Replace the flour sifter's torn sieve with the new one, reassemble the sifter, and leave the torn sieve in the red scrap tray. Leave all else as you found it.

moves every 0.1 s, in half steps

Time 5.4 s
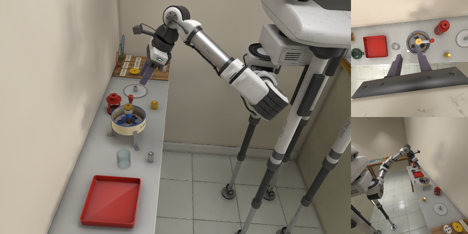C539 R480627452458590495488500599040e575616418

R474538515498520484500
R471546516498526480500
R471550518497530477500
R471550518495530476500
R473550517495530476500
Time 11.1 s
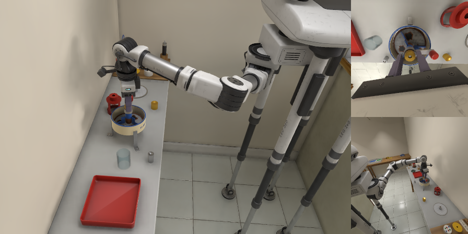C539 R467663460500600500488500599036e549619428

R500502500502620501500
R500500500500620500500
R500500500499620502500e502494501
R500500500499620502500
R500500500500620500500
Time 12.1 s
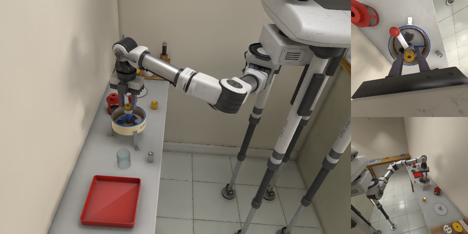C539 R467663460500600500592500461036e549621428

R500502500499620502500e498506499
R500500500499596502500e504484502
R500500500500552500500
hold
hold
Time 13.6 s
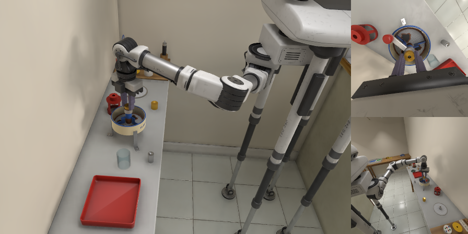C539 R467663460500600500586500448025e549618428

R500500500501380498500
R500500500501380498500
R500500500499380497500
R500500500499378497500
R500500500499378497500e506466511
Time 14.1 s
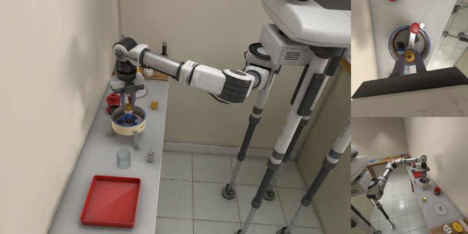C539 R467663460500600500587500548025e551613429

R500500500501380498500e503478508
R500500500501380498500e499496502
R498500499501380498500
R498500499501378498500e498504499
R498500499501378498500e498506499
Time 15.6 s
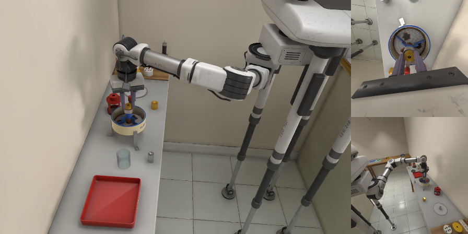C539 R467663460500600500407500462025e551610430

hold
hold
hold
R500500500500500500500
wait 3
R500500500500500500511
hold
hold
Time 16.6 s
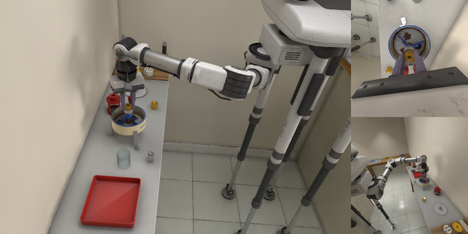C539 R467663460500600500409500459025e551610430

hold
hold
hold
R500500500500518500500
R501500498500562500500
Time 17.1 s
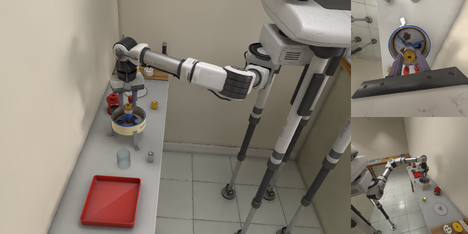C539 R467663460500600500406500467036e551610430

R501500498500600500500
R499500497500618500500
R498500499499620502500
R500500500499620502500
R500500500499620502500
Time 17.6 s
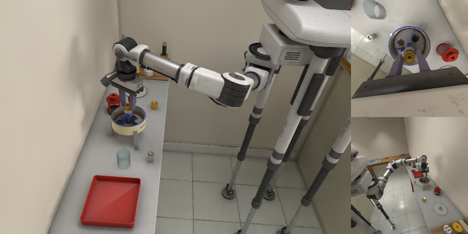C539 R467663460500600500422500563036e550615429

R500500500500622500500
R500500500500622500500
R500500500500620500500
R500500500502620501500
R500500500502620501500
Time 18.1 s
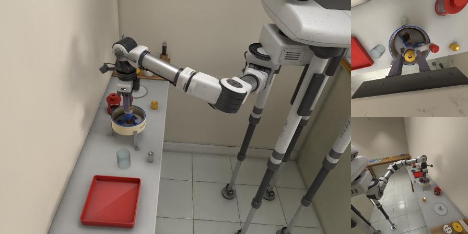C539 R467663460500600500515500599036e549620428

R500500500501620503500e500498500
R500500500499620502500
R500500500499620502500
R500500500500622500500
R500502500500622500500e499494502
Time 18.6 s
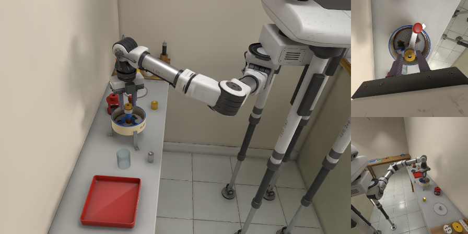C539 R467663460500600500593500536036e548622428

R500500500500620500500e504486502
R500498500499620502500
R500500500502620501500
R500502500500620500500e498508499
R500500500500620500500e504488502
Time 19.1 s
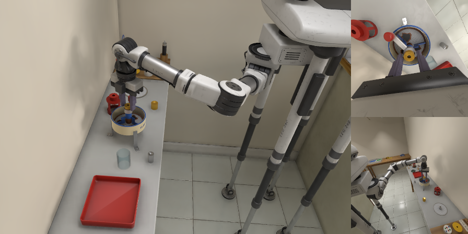C539 R467663460500600500578500438036e548622428

R500498500499604502500
R500500500500560500500
R500502500500522500500
hold
R500498500500500500480
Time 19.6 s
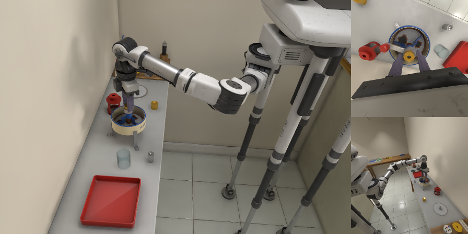C539 R467663460500600500549500413036e549621428

hold
R500500500
hold
hold
hold
R501500498500482500500
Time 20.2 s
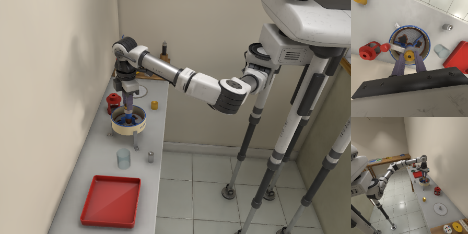C539 R467663460500600500550500413025e548621428

R501500498500438500500
R501500498500400500500
R501500498500382500500
R500500500501378498500e507472505
R500500500501378498500
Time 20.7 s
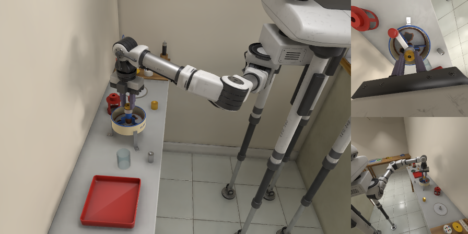C539 R467663460500600500596500473025e550617428

R500500500499380497500
R500500500499380497500
R500500500499380497500
R500500500501380498500
R498500499501380498500e503488503
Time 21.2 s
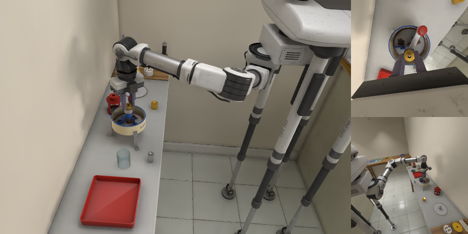C539 R467663460500600500572500570025e551610430

R498500499501378498500e500500500
R498500499501378498500
R498500499501380498500e499498502
R498500499500380500500e498506499
R498500499500380500500
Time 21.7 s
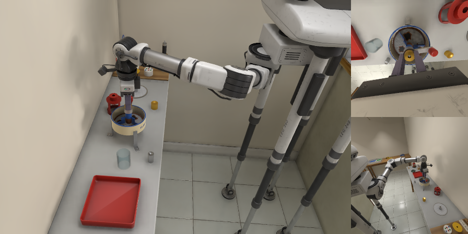C539 R467663460500600500476500597025e551610430

R499500497501378498500e496506498
R499500497499378497500e498504499
R499500497499378497500
R499500497498380499500e498504499
R499500497498380499500
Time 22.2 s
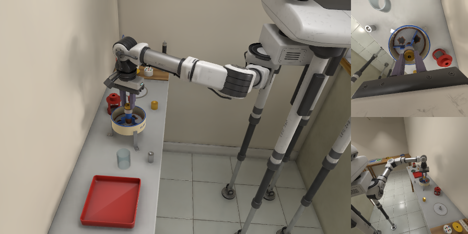C539 R467662460500600500404500527025e551610430

R499500497499380497500e499496502
R499500497499396497500e498506499
R499500497499438497500
hold
hold
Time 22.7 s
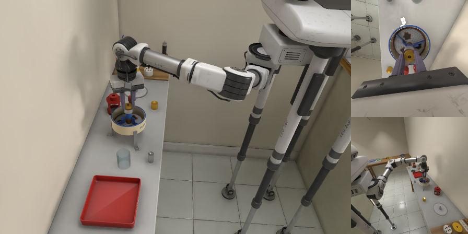C539 R467662460500600500408500460025e551611430

hold
R501500498500500500511
hold
hold
hold
hold
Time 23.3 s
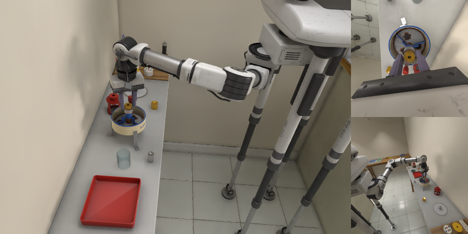C539 R467662460500600500409500459036e551611430

R500500500500502500500
R500500500500518500500
R500500500500562500500
R500500500500600500500
R500500500500618500500
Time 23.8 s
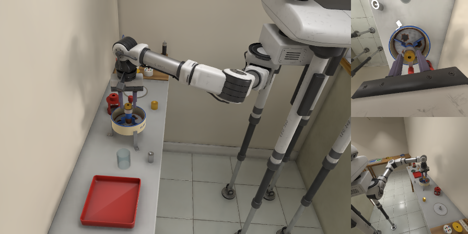C539 R467663460500600500400500495036e551613429

R500500500499620502500
R500500500499620502500
R500500500502620501500
R498500499500620500500
R500500500500620500500
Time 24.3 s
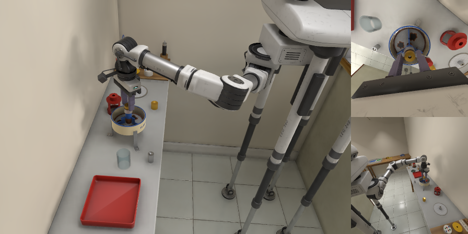C539 R467662460500600500445500584036e549618428

R500500500499620502500
R500502500502622501500
R500500500502622501500e500502500
R500500500500620500500
R500498500499620502500
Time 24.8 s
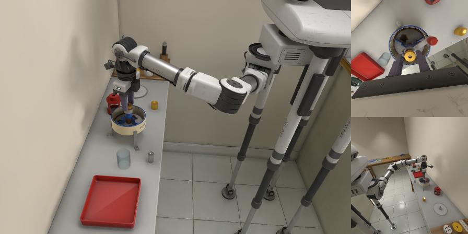C539 R467662460500600500545500589036e549621428

R499500502501620503500
R500502500500620500500e503498499
R500500500500620500500e503480503
R500498500500620500500
R500500500501620503500
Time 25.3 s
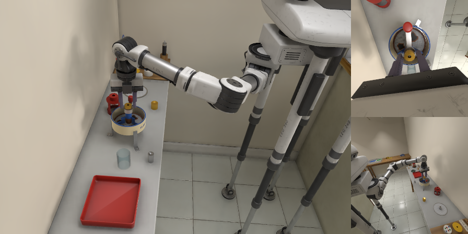C539 R467662460500600500600500506036e549620428

R500502500502622501500e501504498
R501502498500622500500e502492501
R500498500499620502500
R500500500499602502500
R500500500500560500500
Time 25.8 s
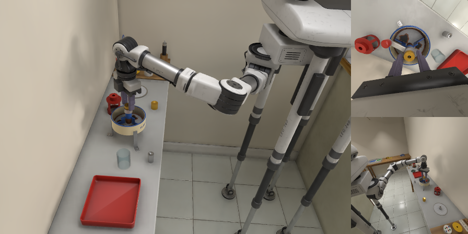C539 R467662460500600500558500419036e549622428

hold
hold
R500500500500500500480
hold
hold
hold
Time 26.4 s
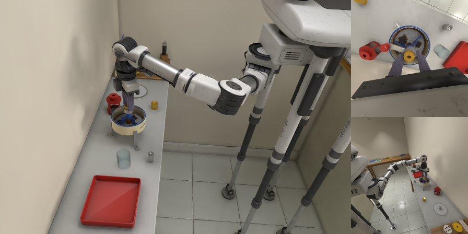C539 R467662460500600500550500413033e548622428

hold
hold
R501500498500482500500
R501500498500440500500
R501500498498400499500
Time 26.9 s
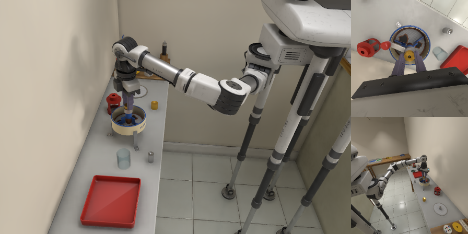C539 R467662460500600500563500423025e549621428

R501500498498382499500
R501500498501378498500
R501500498501380498500
R500500500499380497500
R500500500499378497500
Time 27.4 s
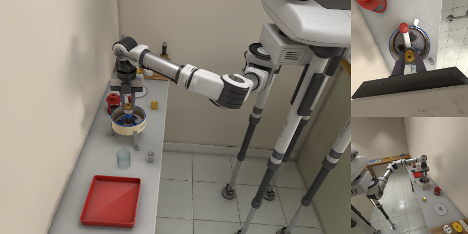C539 R467662460500600500599500514025e550616428

R500500500499378497500
R500500500501380498500
R500500500501380498500
R498500499501380498500
R498500499499378497500e500492504
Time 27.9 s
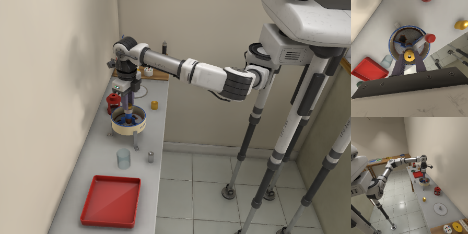C539 R467662460500600500537500593025e551610430

R498500499501378498500
R498500499500380500500e500502500
R499500497500380500500e499504497
R499500497500380500500
R499500497498378499500e498504499
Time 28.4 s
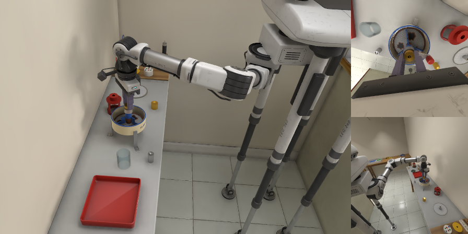C539 R467662460500600500438500579025e551609430

R499500497499378497500
R499500497501380498500e499496502
R499500497500380500500e498502499
R499500497498380499500e498504499
R499500497499396497500
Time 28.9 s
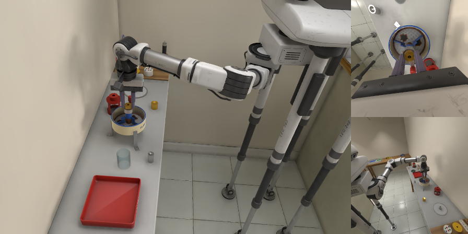C539 R467662460499600500401500486025e551610430

R499500497499438497500
hold
hold
R501500498500500500511
hold
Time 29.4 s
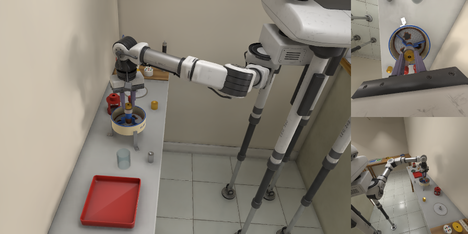C539 R467662460500600500408500460025e551608431

hold
hold
R500500500500504500500
R500500500500538500500
R500500500500582500500
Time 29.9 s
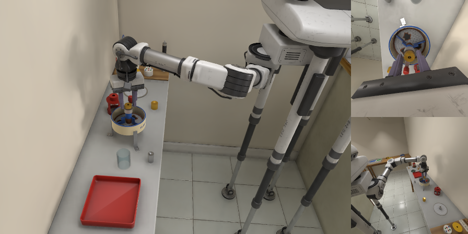C539 R467662460500600500405500468036e551609430

R500500500500612500500
R500500500499620502500
R500500500499622502500
R500500500500622500500
R500500500500620500500
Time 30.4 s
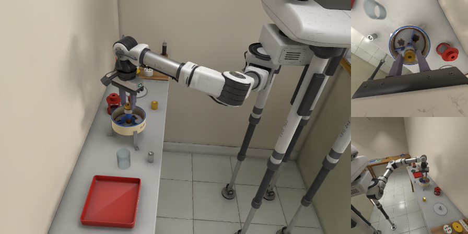C539 R467662460500600500422500563036e550615429

R500500500502620501500
R500500500502620501500
R500500500499620502500
R500500500499620502500
R500500500499620502500
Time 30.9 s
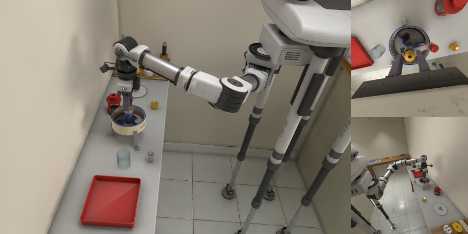C539 R467662460500600500515500599036e549620428

R500500500500620500500e499496502
R500502500500622500500
R500500500500622500500
R499500502502620501500
R498500499500620500500e502494501
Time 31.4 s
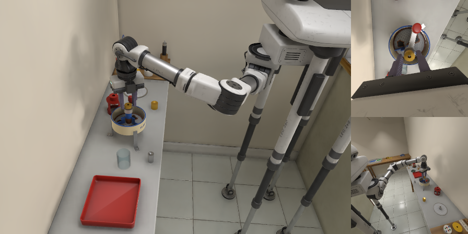C539 R467662460500600500593500536036e548622428

R500500500500620500500e504486502
R500498500499620502500
R500500500502620501500
R500500500500620500500e500504500
R500500500500618500500e504488502
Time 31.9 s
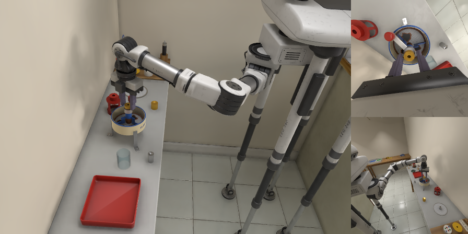C539 R467662460500600500578500438036e548622428

R500500500499584502500
R500500500500538500500
R500502500500508500500
R500500500500500500480
hold
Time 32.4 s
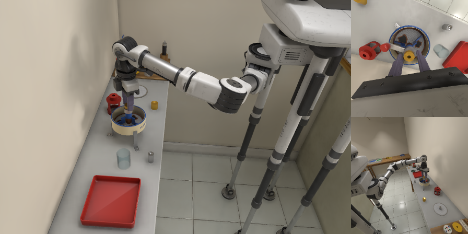C539 R467662460500600500550500413036e549620428

hold
hold
hold
hold
R501500498500498500500
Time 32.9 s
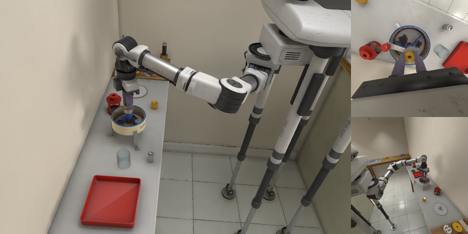C539 R467662460500600500550500413025e549620428

R501500498500462500500
R501500498501418498500
R501500498501388498500
R501500498501380498500
R501500498498378499500
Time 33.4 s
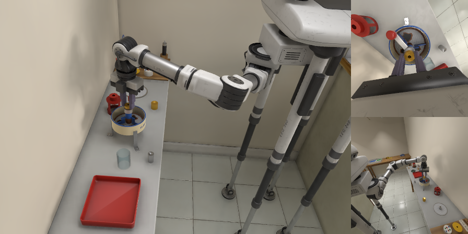C539 R467662460500600500593500463025e550617428

R501500498499378497500
R501500498499378497500
R500500500501378498500
R500500500499380497500e507468509
R500500500499380497500e503476508
